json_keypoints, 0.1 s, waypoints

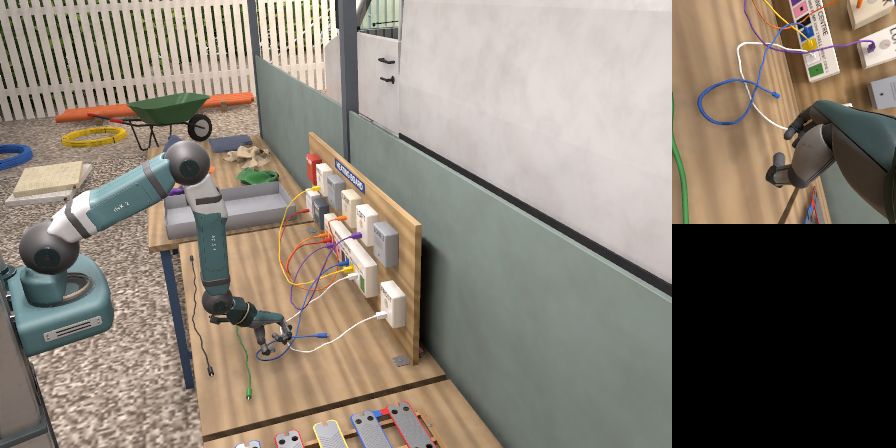R 521 -113 72, 15 -37 -92, 97 22 7, 15, tips 17 26 106, 17 68 108, 7 44 74. Base. Camera 16 -1228 964, 49 78 -40, 84 -54 -4
{"arm": {"points": [502.3, -68.0, 181.5, 503.8, -116.4, 70.4, 537.5, -108.8, 72.9], "thumb": [17.2, 26.0, 106.3], "index": [17.3, 67.8, 108.1], "middle": [6.6, 43.6, 73.7]}, "base": [0.0, 0.0, 0.000]}

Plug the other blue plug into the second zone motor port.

{"arm": {"points": [569.5, -38.0, 161.6, 587.9, -102.8, 60.7, 619.3, -87.3, 62.6], "index": [16.6, 68.1, 108.2], "middle": [6.6, 43.2, 73.2]}, "base": [0.0, 0.0, -0.001]}
